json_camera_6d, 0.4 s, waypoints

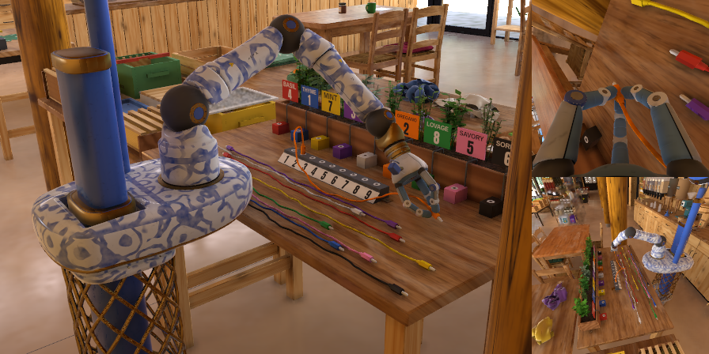R 393 80 1412, 42 86 -28, -35 45 82, 6, tips 0 -14 144, 9 4 145, -9 5 145. Base. Camera 1505, -4 -92 -38
{"arm": {"position": [0.393, 0.080, 1.412], "rotation": [-0.835, 0.248, -0.492, -0.353, 0.446, 0.823], "gripper": 0.006, "thumb": [0.000, -0.014, 0.144], "index": [0.009, 0.004, 0.145], "middle": [-0.009, 0.005, 0.145]}, "base": [0.000, 0.000, 0.000]}

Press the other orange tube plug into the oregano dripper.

{"arm": {"position": [0.393, 0.062, 1.405], "rotation": [-0.835, 0.246, -0.492, -0.392, 0.362, 0.846], "gripper": 0.038, "thumb": [0.000, 0.016, 0.124], "index": [-0.029, -0.016, 0.106], "middle": [0.028, -0.015, 0.108]}, "base": [0.000, 0.000, 0.000]}
